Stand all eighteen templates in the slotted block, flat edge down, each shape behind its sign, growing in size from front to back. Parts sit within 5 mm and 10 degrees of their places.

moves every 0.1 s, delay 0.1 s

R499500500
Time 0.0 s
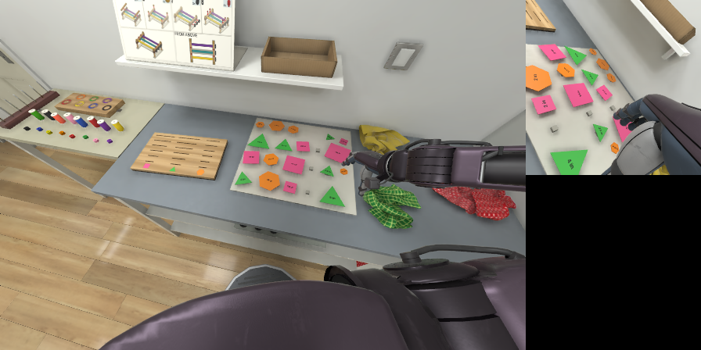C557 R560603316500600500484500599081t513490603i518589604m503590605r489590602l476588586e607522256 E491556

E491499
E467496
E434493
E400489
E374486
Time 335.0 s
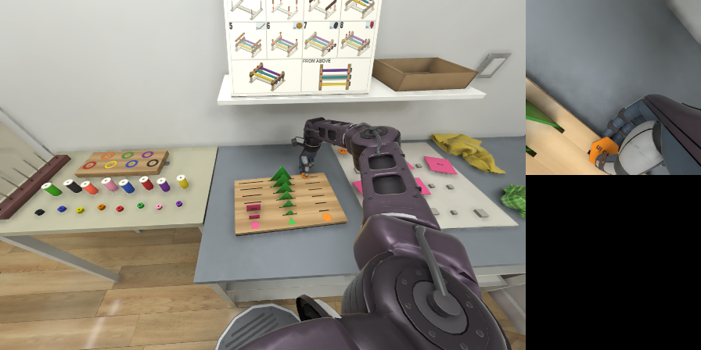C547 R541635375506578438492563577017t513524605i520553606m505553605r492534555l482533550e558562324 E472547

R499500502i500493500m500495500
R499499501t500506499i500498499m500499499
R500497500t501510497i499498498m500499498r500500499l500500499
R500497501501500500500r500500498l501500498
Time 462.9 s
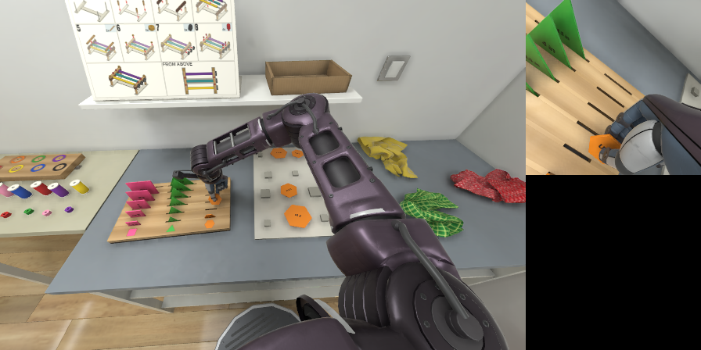C547 R455625338498594466494534594000t512531604i519544605m506544605r491535550l482534546e520548329 E472547

R490506496502493500500
R495503498501496500500
hold
hold
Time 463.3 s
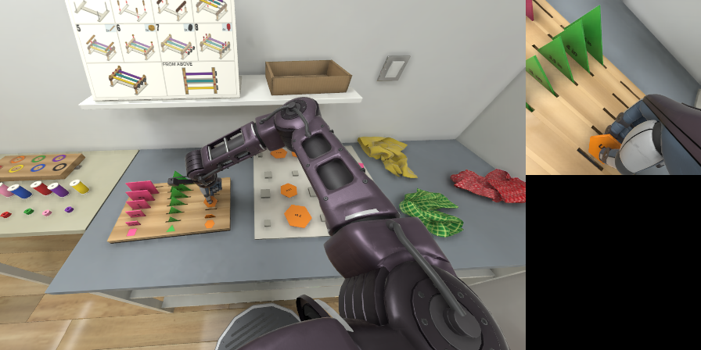C547 R451627338501595468485532594000t512531604i519544605m506544605r491535550l482534546e516550328 E472547

hold
R499502497499502501500
R499504496497503502500
R499505496
R499504498
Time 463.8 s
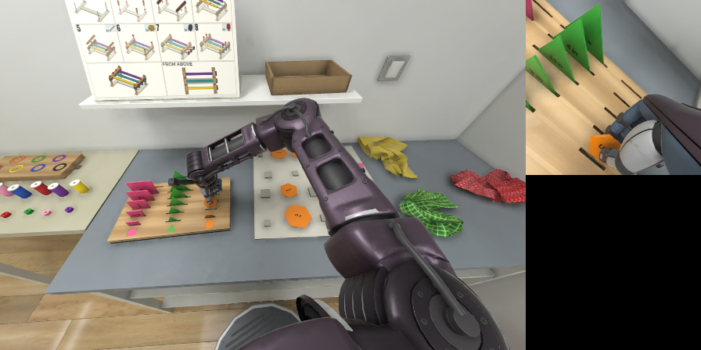C547 R451628337500594467487533593000t512531604i519544605m506544605r491535550l482534546e517550328 E472547

R499503498
R500503498501500500500
R500501496507500500500e496495499
R501500494514500501500e493490498
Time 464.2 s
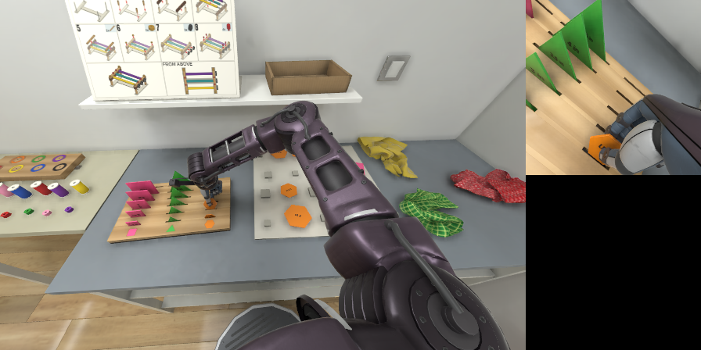C547 R451630337499594466487534593000t512531604i519544605m506544605r491535550l482534546e517552328 E472547

R500498492519500502500e493491498
R500499492519500502500
R500500492519500502500
R501501492519500502500
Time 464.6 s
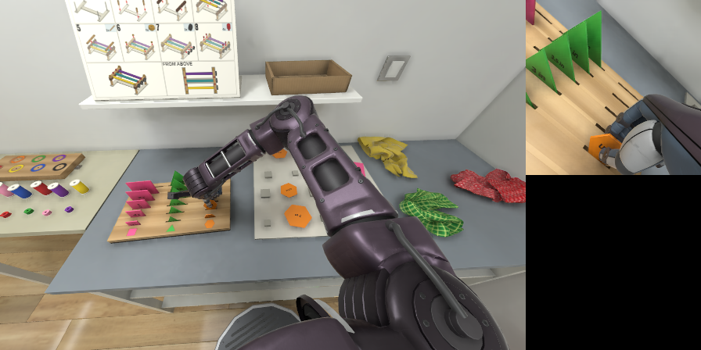C547 R451630335496599487487512598000t512531604i519544605m506544605r491535550l482534546e514549328 E472547

R501502492519500502500e482501495
R500503492518500502500e477499493
R499503495512500501500e481498494
R499503497
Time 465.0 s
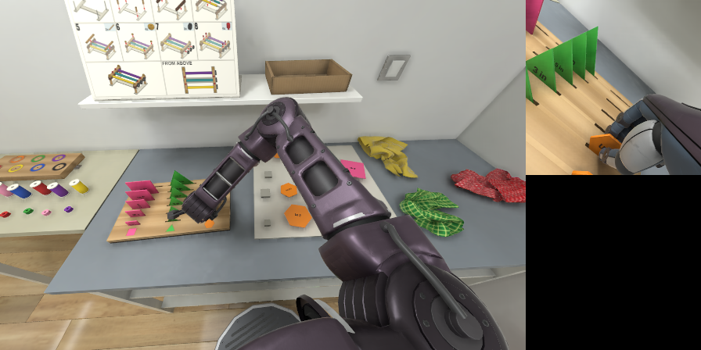C547 R452630333493599512486487598000t512531604i519544605m506544605r491535550l482534546e507549326 E472547

R500503499
hold
hold
hold
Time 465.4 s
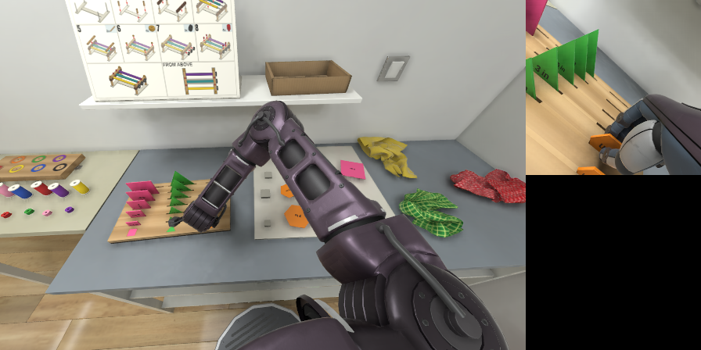C547 R452632333493598517487482597000t512532604i519544605m506544605r491535550l482534546e504550325 E472547

Rt499502500i500499500
Rt500501500m500499500
Rt500499500i500501500m500501500
Rt500497500i500503500m500503500
Rt500496500i500504500m500504500
Ri500504500
Ri500504500m500504500
